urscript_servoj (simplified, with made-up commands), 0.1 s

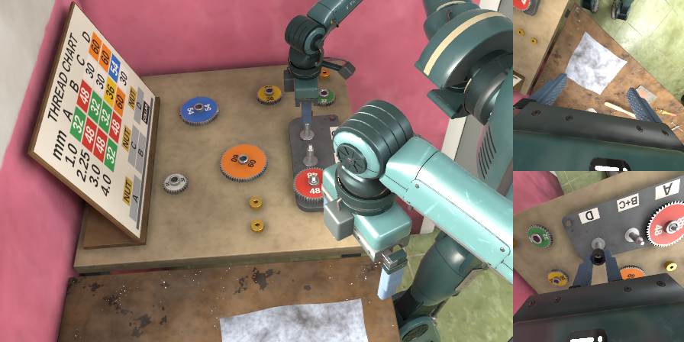R joints 65 118 -80 131 -90 73 -138, 218 -464 89, -1 0 -100, 47 88 0, 23. L joints 124 14 -92 83 -58 99 -109, 416 12 349, 0 0 -100, 0 100 0, 110. Torso joints 434. Base. Camera 665 317 979, -24 -59 -77, -89 45 -7
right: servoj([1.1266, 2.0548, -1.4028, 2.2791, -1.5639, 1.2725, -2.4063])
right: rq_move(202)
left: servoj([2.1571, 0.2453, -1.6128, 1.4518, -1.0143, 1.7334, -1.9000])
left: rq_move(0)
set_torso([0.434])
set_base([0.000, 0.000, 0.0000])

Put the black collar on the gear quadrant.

right: servoj([1.0913, 2.0198, -1.4724, 2.2608, -1.6291, 1.1880, -2.3837])
right: rq_move(223)
